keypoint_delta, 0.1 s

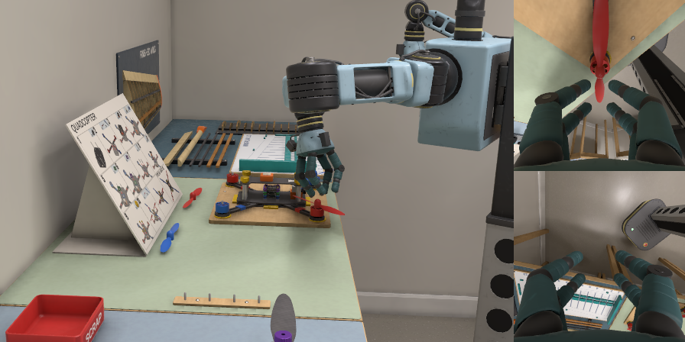R 478 254 2040, 0 100 0, 21 0 -98, 42, tips 19 -29 131, 19 29 131, -19 29 131, -19 -29 131. L 158 420 1442, 21 94 -28, 80 0 60, 22, tips 19 19 131, 19 -19 131, -19 -19 131, -19 19 131. Base. Camera 509, 1 26 97, 100 -2 0

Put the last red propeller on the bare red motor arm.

R500500500t500499501i500500500m500500500r500500500 L493499501507500508503500498t500501501i500498500m500498500r500502500 B500500500
